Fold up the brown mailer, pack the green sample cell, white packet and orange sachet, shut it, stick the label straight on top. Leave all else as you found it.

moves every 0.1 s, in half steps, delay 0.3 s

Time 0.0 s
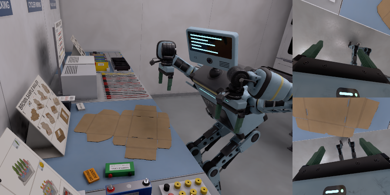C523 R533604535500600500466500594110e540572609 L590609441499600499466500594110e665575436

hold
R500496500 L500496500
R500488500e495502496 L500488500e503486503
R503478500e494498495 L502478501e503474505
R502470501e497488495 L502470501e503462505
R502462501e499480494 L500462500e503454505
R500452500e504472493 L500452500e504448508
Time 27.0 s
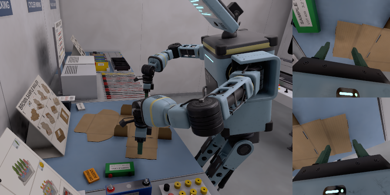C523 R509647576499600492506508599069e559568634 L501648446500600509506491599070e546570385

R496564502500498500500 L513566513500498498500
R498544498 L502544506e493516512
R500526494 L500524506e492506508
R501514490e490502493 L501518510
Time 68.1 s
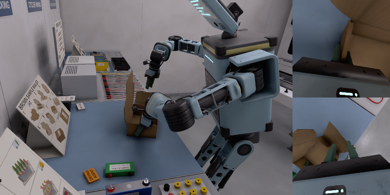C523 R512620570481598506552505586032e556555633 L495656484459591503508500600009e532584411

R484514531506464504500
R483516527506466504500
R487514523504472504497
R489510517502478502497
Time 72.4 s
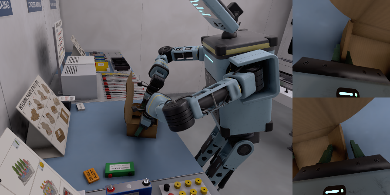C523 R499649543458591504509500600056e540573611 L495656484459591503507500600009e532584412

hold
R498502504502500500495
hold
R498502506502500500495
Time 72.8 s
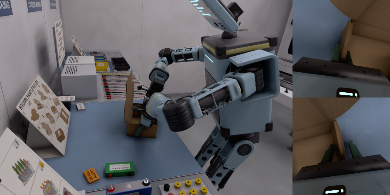C523 R500654544457590503509500600046e541576612 L495656484459591503507500600009e532584412

hold
R498500506502502500495
hold
R496500506502500500495
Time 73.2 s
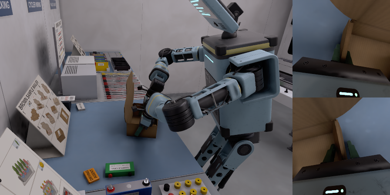C523 R500654544457590503508500600038e541576611 L495656484459591504508499600009e532584412

hold
R496500506502502500495
hold
R496498506502502500495
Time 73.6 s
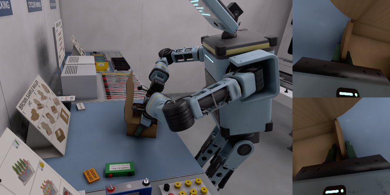C523 R500654544457590503508500600030e541576611 L495656484459591504508499600009e532584412

hold
R496498508502500500495
hold
R498498504502500500495
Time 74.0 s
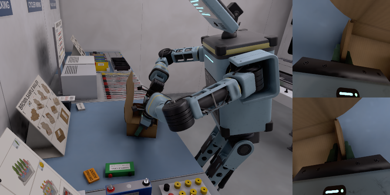C523 R500654544458591503508500600022e541576611 L495656484459591504508499600009e532584412

hold
R498498502502502500495
hold
R498500500500500500495
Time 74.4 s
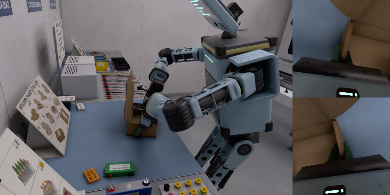C523 R500654544458591503508500600017e541576612 L495656484459591504508499600009e532584412

hold
hold
R500500500502500500496
R500508500502500500496
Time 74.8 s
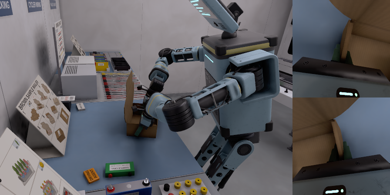C523 R500654545458591503509500600014e541575612 L495656484459591504508499600009e532584412

R500518498
R500524498
R500530498502502500497
R500530498502502500497
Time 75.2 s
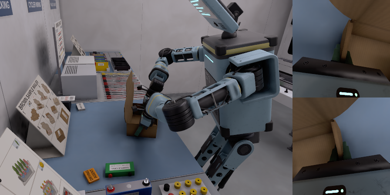C523 R500655545458591503508500600012e541576612 L495656484459591504507499600009e532584412

R500530498502500500497
R500528496
R500528496502500500497
hold
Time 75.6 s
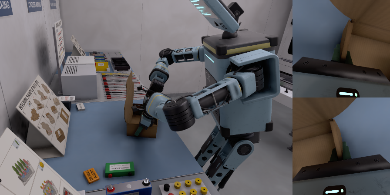C523 R499655545458591503508500600010e541576612 L495656484459591504507499600009e532584412

hold
R500534498
R500540502
R500546502
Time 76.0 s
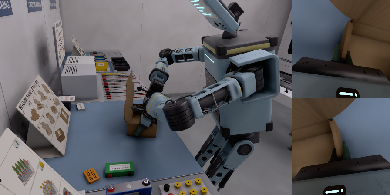C523 R500656545458591503508500600009e541576612 L495656484459591504507499600009e532584412

R500550502
hold
R500544502502502502508
R496502500500500500500 L496502500500500500500
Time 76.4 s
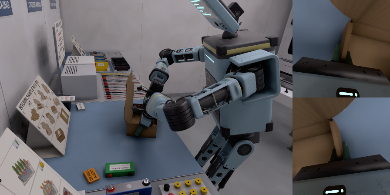C523 R499656545458591503508500600009e542577612 L495656484459591504507499600009e532584412

hold
hold
hold
hold
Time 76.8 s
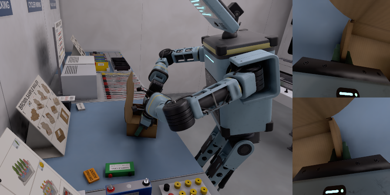C523 R500657545461592503508500600010e541576612 L495656484459591504507499600009e532584412

R498506500500500502507 L500506500500500500507
hold
R498500500 L500498500
R498492500 L500492500
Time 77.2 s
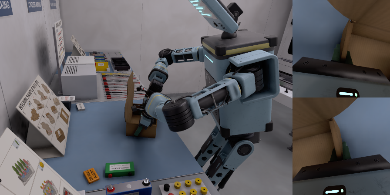C523 R499656545460591503508500600009e541576612 L494656484459591504508499600009e532584412

R500492500 L500492500
hold
hold
hold
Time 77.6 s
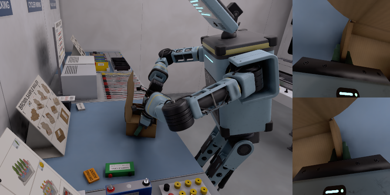C523 R499655545459591503508500600009e541576612 L494655484459591504508499600009e532583411

hold
hold
R502504500 L504502500
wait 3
B502498502
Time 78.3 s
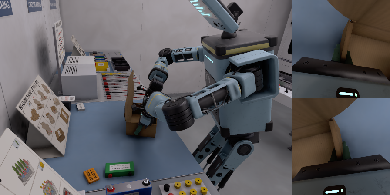C523 R499655545459591503508500600009e541576612 L494655484459591504508499600009e532583411

B507494508
B515487517
B522480525
B529475532
B534471538
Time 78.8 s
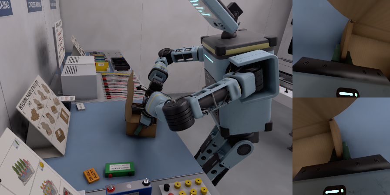C523 R498655545459591502507500600009e539576613 L494655484458591503507499600009e532583412

B537468541
B538468542
B537469541
B534471539
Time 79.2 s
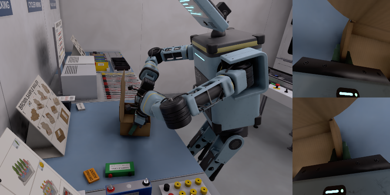C523 R484655545459591499497500600009e519576616 L485655484458591499497499600009e529583415

B530474534
B524479528
B517485520
B510491511
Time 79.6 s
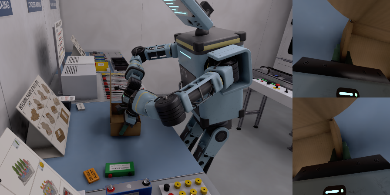C523 R464655542460591493485500599009e490576617 L473655482459591494485500599009e526583419

hold
hold
hold
hold
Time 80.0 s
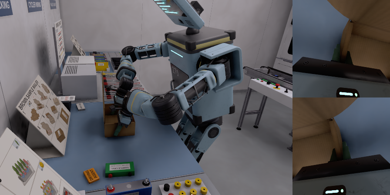C523 R454655540460591491479501598009e475576617 L466655481460591492479500598009e524583421

hold
R481500493500500500500 L479502493
R462500487500498500500 L462504487500498500500
R449502481 L453504482
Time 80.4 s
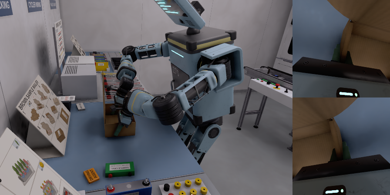C523 R455655540460591491479500598009e476576617 L467655480459591492479499598009e524583421

R445504481500498500500 L449504481
R443502480 L449504481500498500500
R447502481500498502500 L453506482500496500500e484494517
R454506485500498502500 L460510486
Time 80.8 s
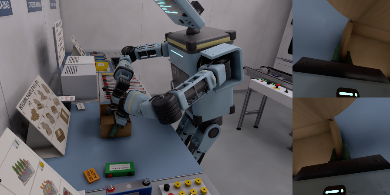C523 R447656538460591491478500598009e475576614 L460656478459591492478499598009e523583423

R464510487500500502521 L470514489498498500521
R479506493 L483512494
R493506496 L495510497500500502500
R496506499
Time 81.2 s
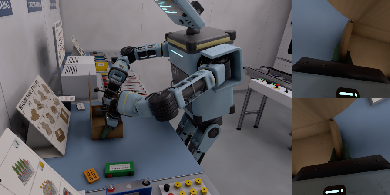C523 R436656534461592490476501597009e474576608 L450656474460591491476499597009e520582426

hold
hold
hold
hold
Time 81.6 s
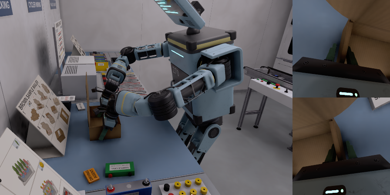C523 R434656533461591489476501597030e474576607 L448656474460591491476499597030e519582427

R498478500 L499476498
R498450500 L497442495
R498424501 L497414497
R503420503 L505412495500500500507e500450482
R504418509 L517424473501502494500
R503422521500500500506 L528440445501502488514
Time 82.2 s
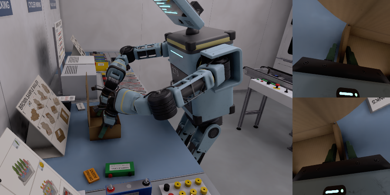C523 R433651533460591489476501597030e473573608 L447650473460591491476499597030e519580425

R504428542500500502500 L542466420502502482500
R507434565499500504510 L552484405503502480512
R509446582501500504500 L557500401503504478500e564482441
R509458589501500504506 L556508398503504478511e562484449
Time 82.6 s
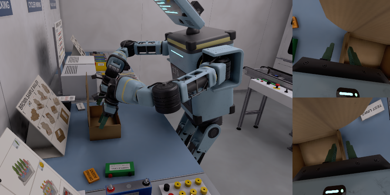C523 R434634535460591489476501597031e473564614 L451634468463593492477500597048e522570418

R508480593499500506500 L555518400504504476500e560492457
R508500593499500504503 L555526400504502476512e554500464
R507508580499500504500 L555532402503502478500e550502471
R506508559 L551536407503502478506e543504477
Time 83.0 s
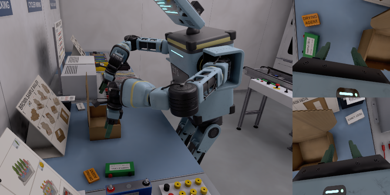C523 R436621551456589489476500597047e478557631 L463632447477597495479500598071e535566406

R503504532 L544532420502502482500
L535530439502502484500
L519514465
hold
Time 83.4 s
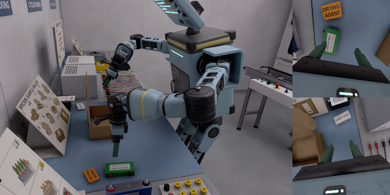C523 R438621568453588488476500597050e488557646 L474638426493600499481500598089e546566399

hold
hold
hold
hold
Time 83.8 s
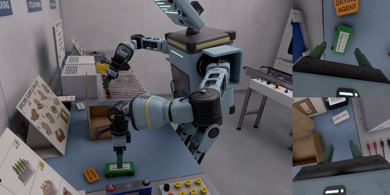C523 R438622569454588488476500597050e488557647 L479642418499600500482500598089e550567397

R500500500
L499498498
hold
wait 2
L501526504500502500500
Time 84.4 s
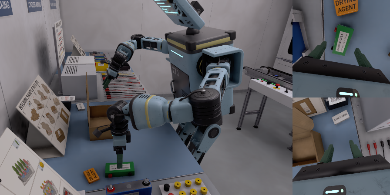C523 R438622569454588488476500597050e488557647 L479642418499600499482501598089e549567397

L502550507500502500497
R500500500 L503562505500502500500
L500560502
L500550502
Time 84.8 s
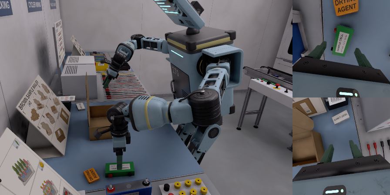C523 R438622570454588488476500597050e488557647 L479645418500600499483501599089e549568398

L500536500
L500518502
hold
L500500500
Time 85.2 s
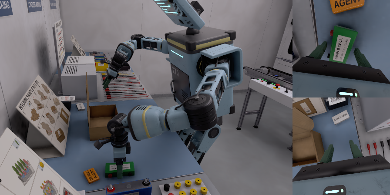C523 R438622569454588488476500597050e488557647 L479657419500600499483501599086e547574400

L500500498500500500493
hold
L500500500500500500493
hold
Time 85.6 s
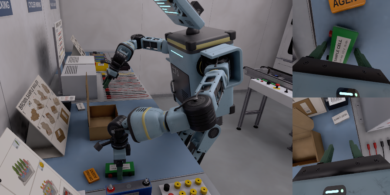C523 R438622570454588488476500597050e488557647 L479658419499600499483501599086e547575400

L500500500500500500493
hold
L500500500500500500493
hold
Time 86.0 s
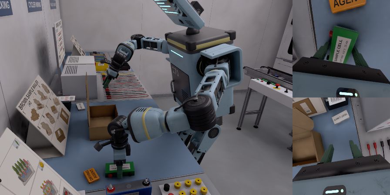C523 R438622570454588488476500597050e488557647 L479658419499600499483501599067e547575400

L500500502500500500493
hold
L500494500e498490500
L500466500
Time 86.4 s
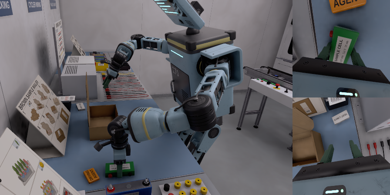C523 R438622569454588488476500597050e488557647 L479658418499600499483501599058e547575400

L498434500500500500493
L498422500
L502428500
L500454500
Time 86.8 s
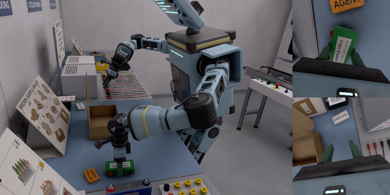C523 R437622569454588488476500597050e488557647 L479654419499600499483501599058e547573400

hold
hold
L500498500
L499496504
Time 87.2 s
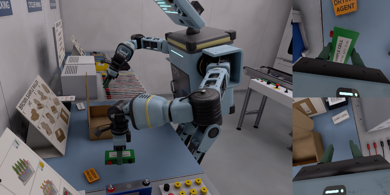C523 R438622570454588488476500597050e488557647 L479642419499600499483500599058e549568398

L491488531
L477480562500498500500e465494516
L467472587e448492527
L462468598500498500500e440492535
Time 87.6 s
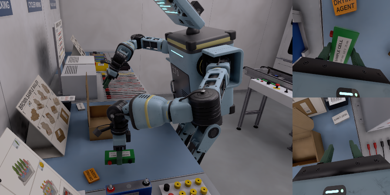C523 R438622569454588488476500597050e488557647 L479642419500600499483501599058e549568398

L462470604500498500500e435494540
L462474606502498500500e433496546
L464478607502498500500e434500552
L460476606e434496560
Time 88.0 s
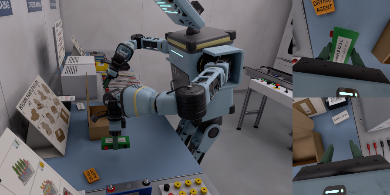C523 R437622570454588488476500597050e488557647 L472636438500600499482501598058e539567403

L462488606500496500500e434500568
L462496608e437506575
L462500608500498500500e441508580
L462500606502498500500e445506583
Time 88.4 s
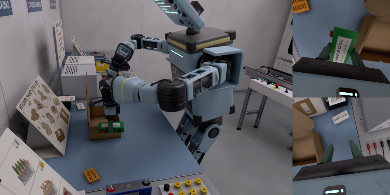C523 R438622569454588488476500597050e488557647 L463632461500600500480500598058e525566414

L464504605e452508587
L466512597500498500500e458512589
L474528572500498502500e472518572
L488550542e486528548
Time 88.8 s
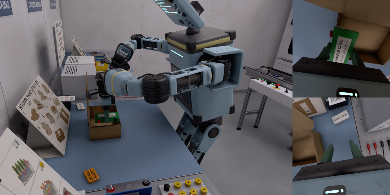C523 R438622570454588488476500597050e488557647 L454632484500600500478500598058e512567432

L496560517e498532526
L499566504e502534517
L500566500e503536515
L500562500e504532515
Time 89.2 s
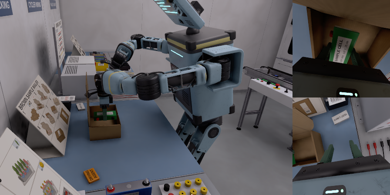C523 R437622570454588488476500597050e488557647 L449640497499600499477501597058e506572447

L502550499500500500500e503526513
L502536500500498500514e502518509
L502518500
L500506500
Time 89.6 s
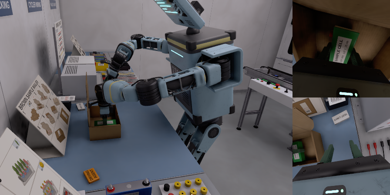C523 R437622570454588488476500597050e488557647 L449655497499600499477500597058e506579451

hold
hold
hold
R483492510500498500510 L500470498
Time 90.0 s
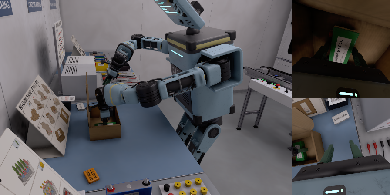C523 R438622570454588488476500597050e488557647 L449658497499600499476500597072e507582452

R463488518500492502524 L500436498
R440510508500490502500 L498416500
R424542492500488500520e475510467 L500416498
R414556483500488500500e466516453 L502414482499500504500
R412554481500488502514 L509416463498500510494e511448445
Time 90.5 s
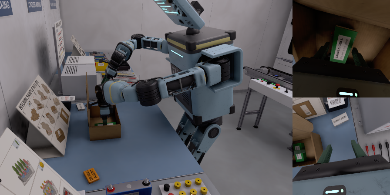C523 R434620571454588487474500596069e489557648 L449651497499600499476500597072e506578450

R416556482500486502500 L519430437496500516500e528452420
R418552482500486502508 L525446415495500521492e544462404
R430546483500490502500 L527458404494500525500e556470398
R446534487500492502500 L528462400494500525496
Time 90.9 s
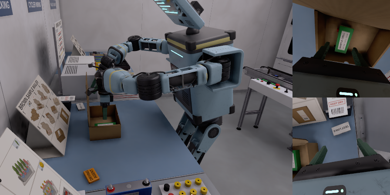C523 R416631569455588483465500594102e483560639 L450633493496600499476500597069e507569442

R471518493 L531472398494500525500
R490504498 L531482396492500525495
L533494397492500525500
L533502399494500523500e593498430
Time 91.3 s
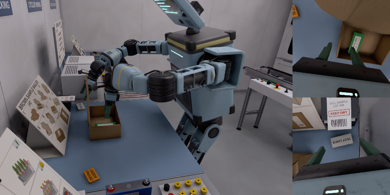C523 R401641566456587479458501591110e477566627 L457623474478597495477500597057e518562421

L527506414495500519500
L520504435496500516500
L512506466496500507500
L503502488497500503497
